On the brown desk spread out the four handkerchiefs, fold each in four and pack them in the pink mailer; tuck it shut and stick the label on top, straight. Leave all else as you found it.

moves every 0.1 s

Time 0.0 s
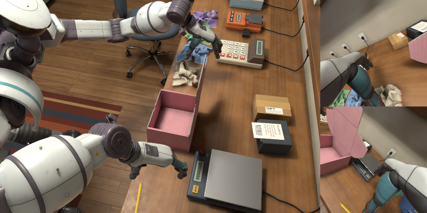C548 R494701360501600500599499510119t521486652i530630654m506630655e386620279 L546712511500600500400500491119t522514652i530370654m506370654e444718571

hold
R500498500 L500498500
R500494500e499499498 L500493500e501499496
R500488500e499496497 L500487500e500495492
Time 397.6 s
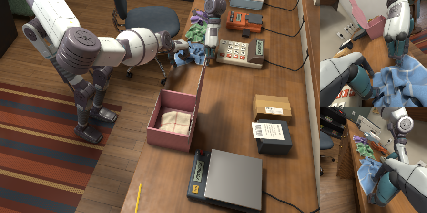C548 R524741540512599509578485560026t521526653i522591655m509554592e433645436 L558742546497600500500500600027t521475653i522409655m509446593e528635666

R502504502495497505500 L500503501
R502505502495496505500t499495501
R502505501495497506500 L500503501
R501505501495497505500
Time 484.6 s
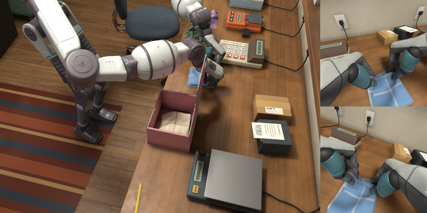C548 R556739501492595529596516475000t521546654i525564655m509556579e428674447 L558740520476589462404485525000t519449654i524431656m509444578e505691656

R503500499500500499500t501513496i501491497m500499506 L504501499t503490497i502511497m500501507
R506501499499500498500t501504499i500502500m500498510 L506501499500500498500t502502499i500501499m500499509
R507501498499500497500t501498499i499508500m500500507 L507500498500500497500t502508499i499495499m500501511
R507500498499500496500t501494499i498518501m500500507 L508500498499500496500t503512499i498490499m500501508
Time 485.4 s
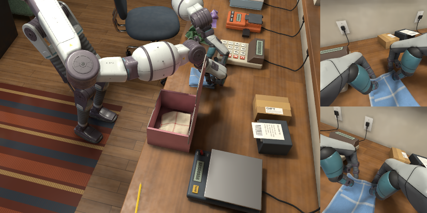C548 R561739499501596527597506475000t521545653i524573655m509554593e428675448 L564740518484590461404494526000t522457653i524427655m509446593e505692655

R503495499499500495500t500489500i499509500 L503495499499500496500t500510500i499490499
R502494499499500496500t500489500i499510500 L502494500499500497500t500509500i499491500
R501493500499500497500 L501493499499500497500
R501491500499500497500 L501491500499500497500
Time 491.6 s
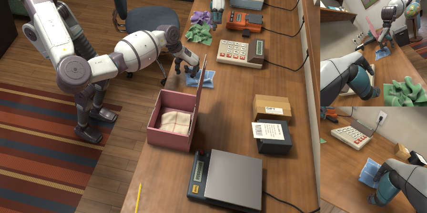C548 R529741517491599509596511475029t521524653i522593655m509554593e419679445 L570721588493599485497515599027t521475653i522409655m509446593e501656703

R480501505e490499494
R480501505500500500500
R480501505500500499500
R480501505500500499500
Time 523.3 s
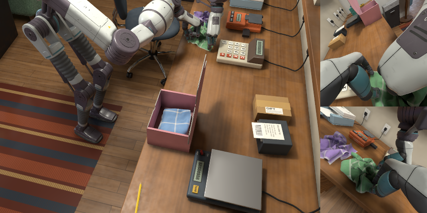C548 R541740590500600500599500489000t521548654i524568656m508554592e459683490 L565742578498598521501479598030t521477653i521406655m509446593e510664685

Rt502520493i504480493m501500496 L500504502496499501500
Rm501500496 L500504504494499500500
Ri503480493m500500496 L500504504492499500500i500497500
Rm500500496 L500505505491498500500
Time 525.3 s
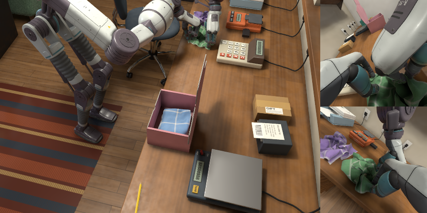C548 R541740590500600500599500489000t521549654i525568656m509555579e459683490 L565744579496600500497500600013t521466653i524419654m509446588e503666693

hold
hold
hold
L500504500500500500500m500500501
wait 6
Lt500497500i499500500
Lt500492498i500505499m500500499
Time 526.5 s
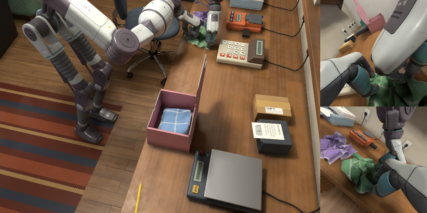C548 R541740590500600500599500489000t521549654i525568656m509555579e459683490 L565744579496600500498500600013t521466653i523419654m509446591e503666693

Lt501486496i501511497m500500496
Lt501485496i502514496
L499504501m500500496
Li501505499m500500496
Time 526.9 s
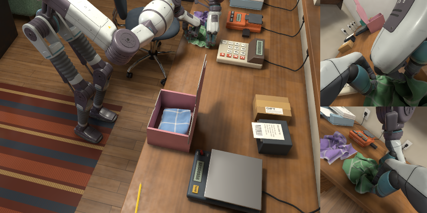C548 R542740590500600500599500489000t521549654i525568656m509555579e459683490 L565745579496600500498500600000t522452650i525431651m509446586e503667693

Lt500496499m500500496
L500503500t501495499i501505499m500500496
L500504500m500500496
Lt501494499i501505499m500499497
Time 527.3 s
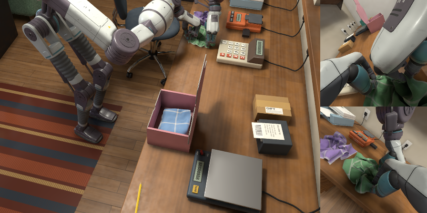C548 R541740590500600500599500489000t521549654i525568656m509555579e459683490 L565745579496600500497500600000t522451650i525432651m509446581e503667693

Li501506499m500499498
Lt501493498
Lt501492498i501507498m500499499
hold
Li501507498
Lt501491497
L500504501i501508497
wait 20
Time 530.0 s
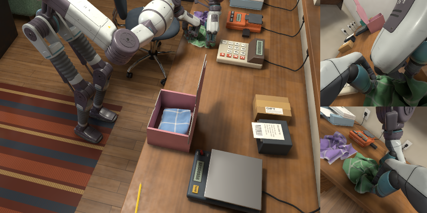C548 R541740590500600500599500489000t521549654i525568656m509555579e459683490 L565744579496600500498500600000t522451651i525432652m509444579e503667693

R500498500 L500501500
R500494500 L500497500
R499488499 L501489499
R498483497500499500500 L501480498
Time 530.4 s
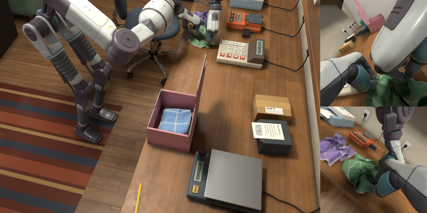C548 R541736590500600500599500489000t521549654i525568656m509555579e460682490 L565741579496600500497500600000t522451651i525432652m509444579e504666694

R497478496 L501473497500501500500
R496476495500499500500e504488491 L501470495
R495474493500498500500e504486489 L502470493
R495474491500497501500e502486487 L501471491500501501500
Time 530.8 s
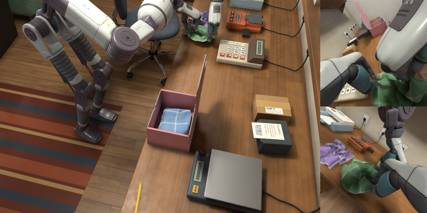C548 R539726587501600500600500491000t521549654i525568656m509555579e461678486 L565729577496600500498500600000t522451651i525432652m509444579e505662694

R494474489500497501500e501487485 L501472489
R494473487500498500500 L501472487500501500500
R493473485500498500500 L500473485500501500500
R494472483500497501500 L501472483500502500500
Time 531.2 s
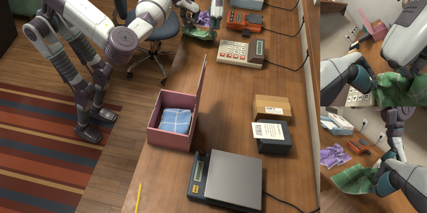C548 R536714582501600500600499495000t521549654i525568656m509555579e460673479 L565717571496600500500500600000t522451651i525432652m509444579e508660692

R493473483500497501500 L501473483
R494475482500497501500e496484480 L501475483e511492488
R495475482500497500500e496483480 L501475482500501500500
R495475482500497500500e496484481 L501474482
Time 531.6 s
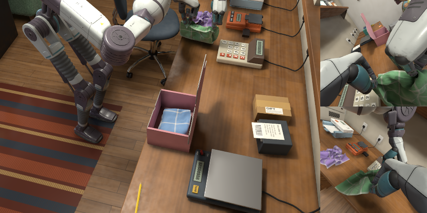C548 R534703574501600500600499500000t521549654i525568656m509555579e458666470 L566706564496600500502500600000t522451651i525432652m509444579e513657686

R494476482500497501500e495486482 L501476483500501500500
R496474481500497501500e494485482 L502475482500501500500
R495475481500497500500e493485481 L502475481
R495477480500497500500 L501476480500501500500
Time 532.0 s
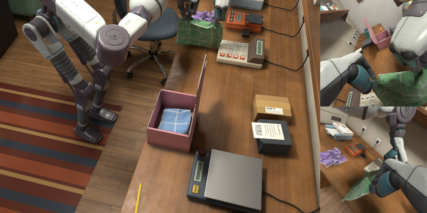C548 R531693566501600500600499504000t521549654i525568656m509555579e456660462 L566695556496600500503500600000t522451651i525432652m509444579e517655680

R494478479500497501500 L501478479500502500500
R495478478500497501500 L501478478
R495479477500497500500 L501480477
R495482476500496500500 L501482477
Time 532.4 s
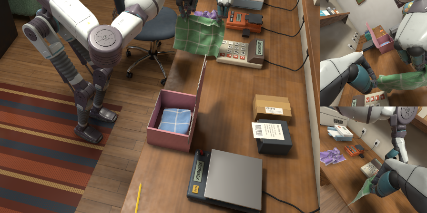C548 R529684557501600500600499509000t521549654i525568656m509555579e451655454 L567687547496600500505500600000t522451651i525432652m509444579e522653672

R495485478 L501484478500501500500
R496488480500498501500e487489483 L501488480
R497492485500498501500 L501492485
R498495491 L501495491
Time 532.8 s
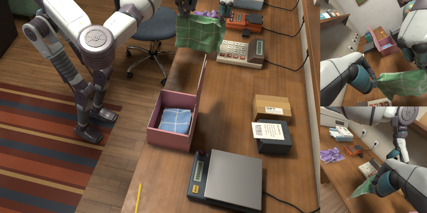C548 R527679549500600500599500512000t521549654i525568656m509555579e445651447 L567682539496600501505500600000t522451651i525432652m509444579e525651664

L500499497
R500500499
hold
R500500500
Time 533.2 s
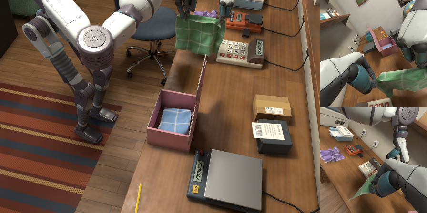C548 R527679548500600500599500512000t521549654i525568656m509555579e444651447 L567681539496600500505500600000t522451651i525432652m509444579e525651663

L500500499
hold
hold
hold
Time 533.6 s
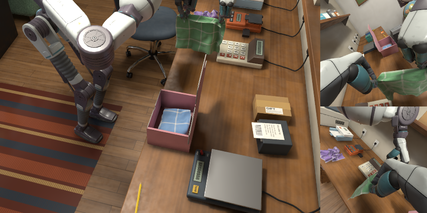C548 R527679548500600500599500512000t521549654i525568656m509555579e445651447 L567681538496600500505500600000t522451651i525432652m509444579e525651663

hold
hold
hold
hold
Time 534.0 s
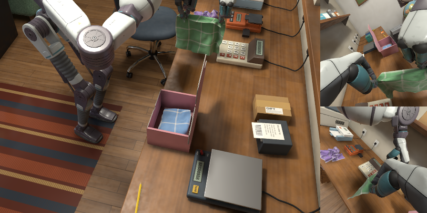C548 R527679548500600500599500512000t521549654i525568656m509555579e445651447 L567681538496600500505500600000t522451651i525432652m509444579e525651663

hold
hold
hold
hold
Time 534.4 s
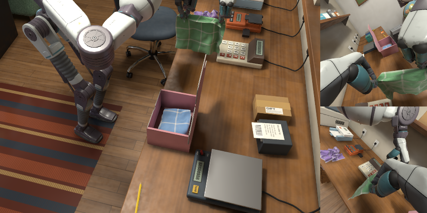C548 R527679548500600500599500512000t521549654i525568656m509555579e445651447 L567681538496600500505500600000t522451651i525432652m509444579e525651663

hold
hold
hold
hold
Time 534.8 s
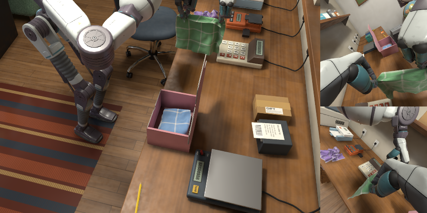C548 R527679548500600500599500512000t521549654i525568656m509555579e445651447 L567681538496600500505500600000t522451651i525432652m509444579e525651663

hold
hold
hold
hold
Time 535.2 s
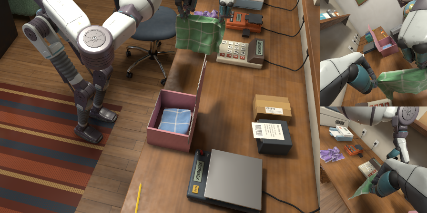C548 R527679548500600500599500512000t521549654i525568656m509555579e445651447 L567681538496600500505500600000t522451651i525432652m509444579e525651663

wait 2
R500503501 L500503500
R500507501 L500506500
R501513501 L500512500500501500500
R501518501 L499517500499502500500
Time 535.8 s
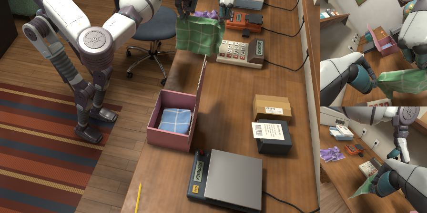C548 R527682549500600500599500512000t521549654i525568656m509555579e444652447 L567684538496600500506500600000t522451651i525432652m509444579e525652663

R500523500 L499521499e497507502
R500524497 L499522497500501500500
R498522490 L498521491
R496521484500499499500e482507488 L496522485
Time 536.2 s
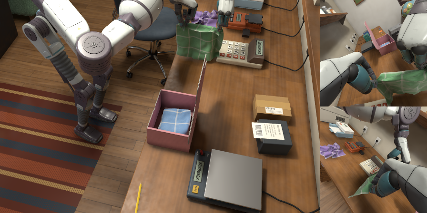C548 R527691547500600500599500512000t521549654i525568656m509555579e441658447 L566693537496600500508500600000t522451651i525432652m509444579e524656662

R494520480e479505485 L495520481
R494519478e478505486 L495519480
R495518479e478505487 L495517481
R495518480 L495518482
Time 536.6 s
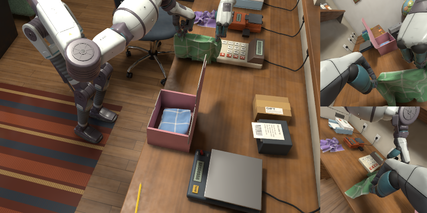C548 R525699539501600500599500513000t521549654i525568656m509555579e432660441 L564701529496600500508500600000t522451651i525432652m509444579e524660656

R494518480 L495518482
R494518479 L495518481
R494517479 L496517481
R495517479 L496517481
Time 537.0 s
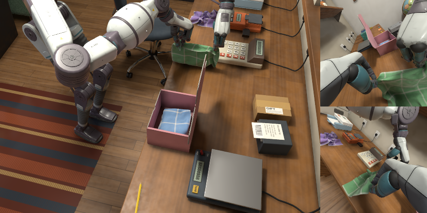C548 R522707530500600500599500513000t521549654i525568656m509555579e423662437 L562709521496600500508500600000t522451651i525432652m509444579e524664649

R495518480 L496517481
R495518481 L495518481
R495518480e482499491 L496518482
R495518480 L495518481
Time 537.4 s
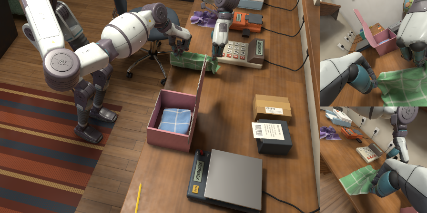C548 R520714522500600500599500513000t521549654i525568656m509555579e415663433 L560716513496600500508500600000t522451651i525432652m509444579e523668642

R495518479 L496518482e499505485
R494518480 L495518482e499505485
R495518480 L496518483
R495519482 L495519482
